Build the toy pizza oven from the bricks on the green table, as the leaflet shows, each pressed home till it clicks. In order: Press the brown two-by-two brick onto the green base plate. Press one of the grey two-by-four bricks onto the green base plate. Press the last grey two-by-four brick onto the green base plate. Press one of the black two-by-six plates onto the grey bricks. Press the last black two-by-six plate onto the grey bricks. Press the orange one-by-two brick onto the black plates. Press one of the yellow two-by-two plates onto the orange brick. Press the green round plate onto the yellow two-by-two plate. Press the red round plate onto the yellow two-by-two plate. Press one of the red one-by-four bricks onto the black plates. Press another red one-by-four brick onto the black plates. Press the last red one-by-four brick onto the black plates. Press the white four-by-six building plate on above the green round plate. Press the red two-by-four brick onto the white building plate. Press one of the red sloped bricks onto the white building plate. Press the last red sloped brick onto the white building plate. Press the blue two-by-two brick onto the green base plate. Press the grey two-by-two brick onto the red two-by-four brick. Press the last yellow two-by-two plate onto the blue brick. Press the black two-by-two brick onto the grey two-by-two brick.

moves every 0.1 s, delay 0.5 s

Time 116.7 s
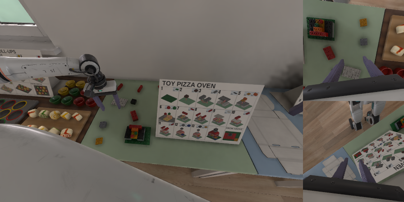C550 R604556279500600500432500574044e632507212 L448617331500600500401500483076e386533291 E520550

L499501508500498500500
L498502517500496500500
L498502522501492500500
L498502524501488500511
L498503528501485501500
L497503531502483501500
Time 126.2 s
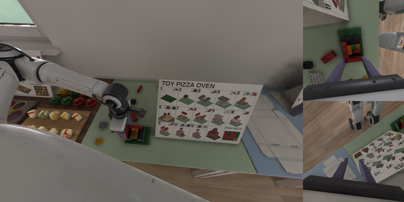C550 R604557279500600500432500574044e632508212 L472623300491600501493500400076e406536309 E520550

L503487530500502499511
L504492541500503499500e501493500
L504495547500504499500e504493502
L505497550500505498500
L505498551500505498500
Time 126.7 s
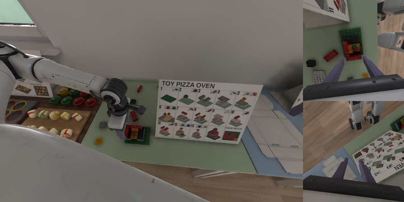C550 R604557279500600500432500574044e632508212 L472618301491600501492500400076e405534309 E520550

L505499550500505499500
L506500550500505499500
L507503549501504498500
L507506549501504498500
L508508549501505498500e527503512
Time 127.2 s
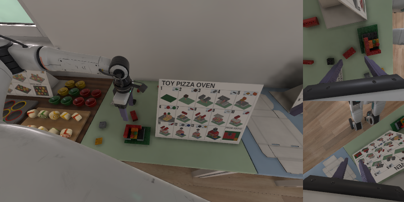C550 R604556279500600500432500574044e632508212 L474614323494600501486500401087e406530309 E520550

L509509549501505498500
L509509549501505499500
L509510547501504499500
L508509543501504499500
L507509537501503499500
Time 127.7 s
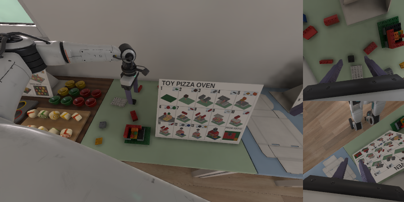C550 R604556279500600500432500573044e632508212 L478616353497600500477499403087e416532314 E520550

L505509528501502499500
L504508519
L502507511
L501506506
hold
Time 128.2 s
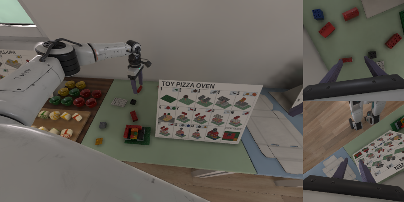C550 R604557279500600500432500574044e632508212 L482621378500600499468499405087e436538320 E520550

hold
hold
L501504501
L501509502500501500500
L502514502
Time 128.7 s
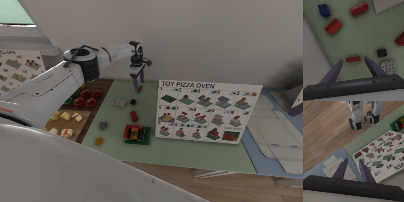C550 R604557279500600500432500574044e632508212 L483625386500600499467500405087e450543320 E520550

L501516501
L500512500
L500506500
hold
hold
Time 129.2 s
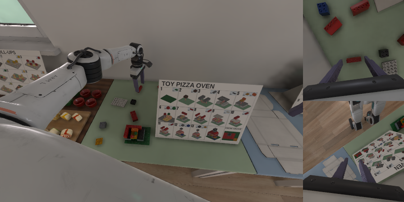C550 R604557279500600500432500574044e632508212 L484626387500600500467500406087e452544320 E520550

hold
L500499500501500501463
hold
L499500500500500500500
hold
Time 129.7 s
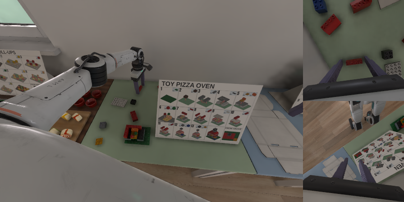C550 R604557279500600500432500574044e632508212 L484632387500600500467500406087e456548319 E520550

hold
hold
hold
hold
L500496498
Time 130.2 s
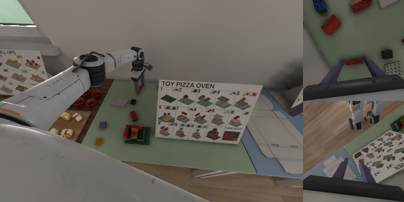C550 R604557279500600500432500574044e632508212 L484631387500600500467500406073e455547319 E520550

L500488493
L499482485
L499481475499498500500
L498481466499497499500
L498478459499496499500
L498475454499495500500
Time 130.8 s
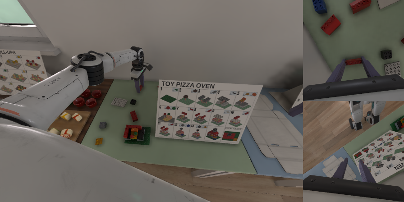C550 R604557279500600500432500574044e632508212 L484630386500600500467500406062e454547319 E520550

L498474452498495500500
L498475451498495500500
L499476451499495500500e476483490
L502479451499496500500
L506485449498496500500
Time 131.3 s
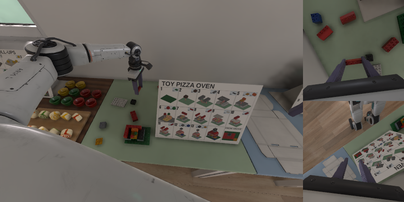C550 R604557279500600500432500574044e633508212 L483619369500600502471502404062e431537319 E520550

L509493448498495501500
L511501448498495501500
L514507448499495500500
L515512449499495500500
L514515452499496500500
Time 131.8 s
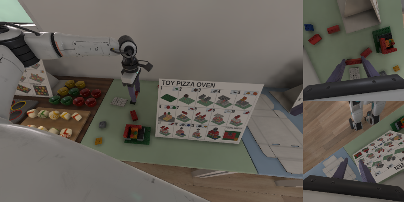C550 R604556279500600500432500574044e632508212 L483606345500600502479502402062e415527313 E520550

L512516459499496500500e517503507
L510515466499497499500
L508513475
L505511483
L503508491500500500500
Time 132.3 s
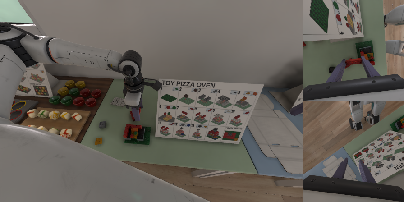C550 R604556279500600500432500574044e632507212 L489607316500600501488501401062e416527314 E520550

L502505497
L501502499
L500500500
hold
hold
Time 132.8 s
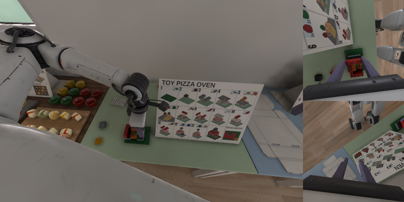C550 R604556279500600500432500574044e632507212 L494614299500600500492500400062e423530317 E520550

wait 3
L500506500
L500512500
L499513500
L498511500
L498507500
L500505500
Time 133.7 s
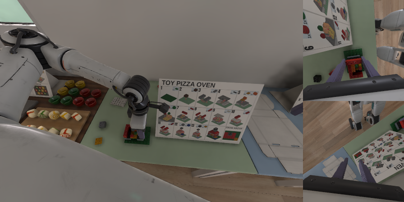C550 R604556279500600500432500574044e632507212 L495616298500600500492500400062e424530317 E520550

L500506500500500499500
L500509500
L500509500
hold
hold
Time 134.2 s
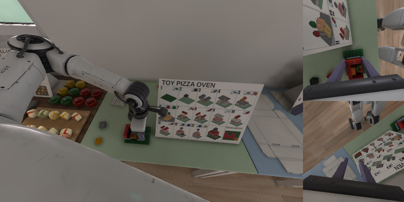C550 R604556279500600500432500574044e632507212 L494621298500600500492500400062e425533317 E520550

L500504500
L500501500500500500514
hold
hold
L500500500
L500498500
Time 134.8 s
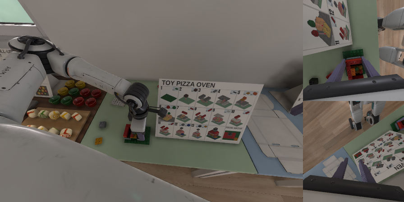C550 R604556279500600500432500574044e632508212 L494622299500600500492500400062e424534318 E520550

L500490500
L498482502
L490483512
L480487523500501501511
L473490530500503501500e470491487
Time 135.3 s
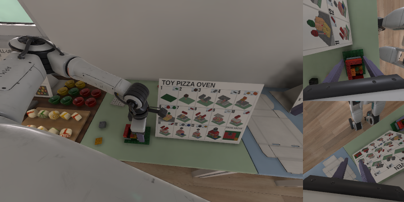C550 R604556279500600500432500574044e632507212 L494622298500600500492500400076e424534317 E520550

L470491534500503500500
L469493536500503500500
L469495537500504501500
L470499537500504501500
L472503538500503500500
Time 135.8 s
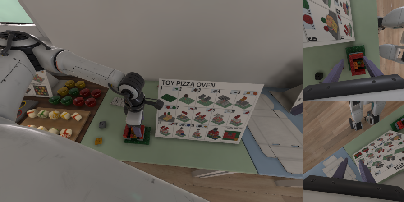C550 R604556279500600500432500574044e632507212 L490615304500600500492500400076e417531315 E520550

L473508539500503500500
L473510539501503500500
L473512538501504501500
L474512537501504501500e500502500
L478512534501503500500e503500502
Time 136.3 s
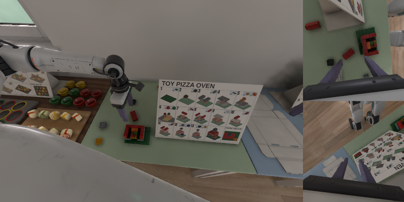C550 R604557279500600500432500574044e632508212 L473613323500600500485500401087e401530306 E520550

L481511529501502500500
L485509521
L490508515
L495507509
L498505504
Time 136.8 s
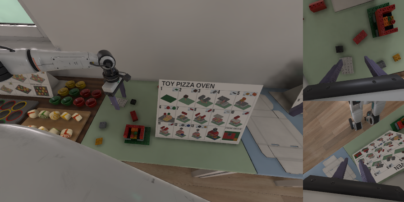C550 R604557279500600500432500574044e632508212 L459618343500600499479499402087e398533303 E520550

hold
hold
hold
L499508500500501500500
L499515500500502500500
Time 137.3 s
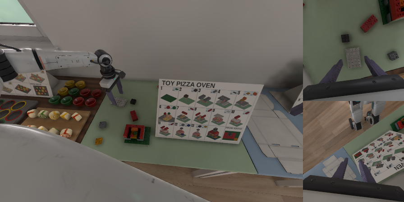C550 R604556279500600500432500574044e632508212 L451623355500600500477500403087e400533305 E520550

L499515500
L500511500
L500507500
L500504500
hold
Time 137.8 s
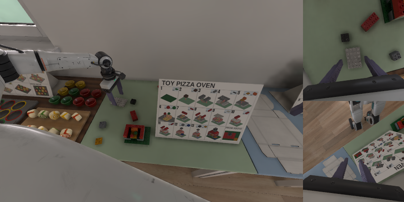C550 R604556279500600500432500574044e632508212 L450626356500600500476500403087e400534305 E520550

hold
hold
L500500500500500500460
L500500500500500500460
L500500500500500500460
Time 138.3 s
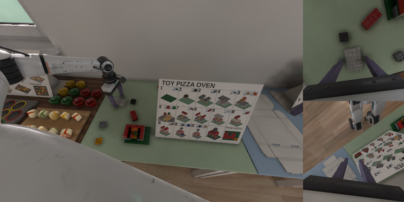C550 R604556279500600500432500574044e632508212 L450631356500600500475500403087e401536306 E520550

hold
L500500500500500500467
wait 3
L501496497
L502489493
L505483486500499500500
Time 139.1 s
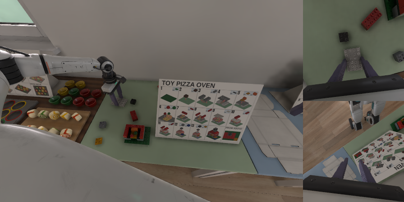C550 R604556279500600500432500574044e632508212 L450630356500600500475500403057e401536306 E520550

L509480476500498500500
L512479467500497500500
L514478462499496500500
L517480459499495500500
L521484458499495500500
L525489458499496500500e503494503
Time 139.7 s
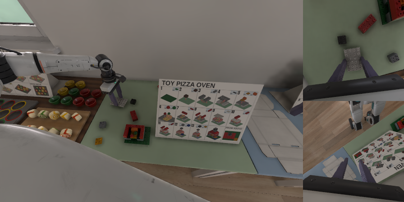C550 R604556279500600500432500574044e632508212 L451626352500600500475500403056e399535304 E520550

L528494459499496500500e510494509
L529497459499496500500e516495513
L530498459499496500500
L528498462499496499500
L524500467499497499500
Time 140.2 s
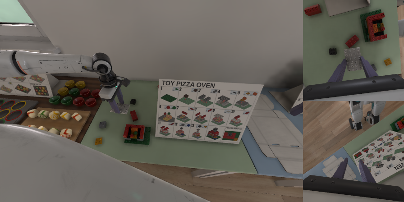C550 R604556279500600500432500574044e632508212 L460615331500600501483501401056e394532300 E520550

L519502473499498499500
L515503480
L510503487
L505504493
L502503497
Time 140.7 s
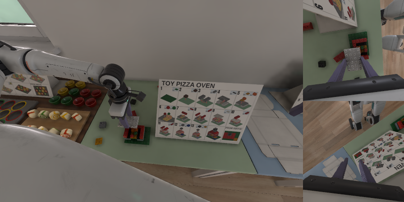C550 R604556279500600500432500574044e632508212 L477613307500600501491501400056e403530307 E520550

hold
hold
hold
hold
hold
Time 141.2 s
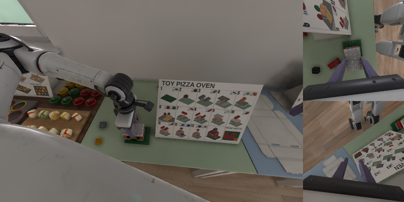C550 R604556279500600500432500573044e632508212 L483615299500600500493500400056e411531312 E520550

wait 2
L500502501
L499504501
L499504500
L500503500
L501504500
L500505500
L500507500
L500511500
L500514500499501500500
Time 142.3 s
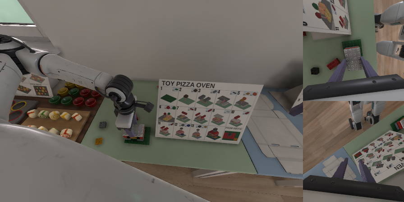C550 R604556279500600500432500574044e632508212 L483616299500600500493500400056e411532312 E520550

L500517500
L500518500
L500518500498500500500
hold
L499518499
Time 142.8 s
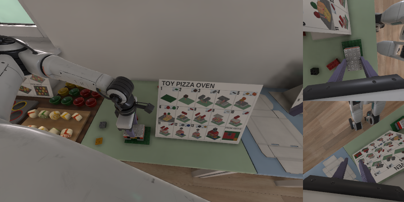C550 R604557279500600500432500573044e632508213 L483618300500600501493501400057e411533312 E520550

hold
hold
L500509500500500500500
Re500500499 L500502500500500500514e502497501
L500500500
hold
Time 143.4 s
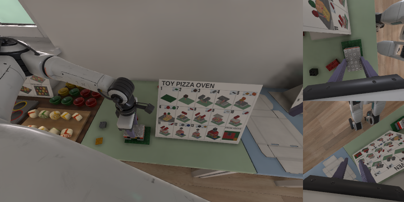C550 R604557279500600500432500574044e632508213 L483619300500600500492500400057e411533313 E520550

hold
hold
L500500500
L500499500
L499492503
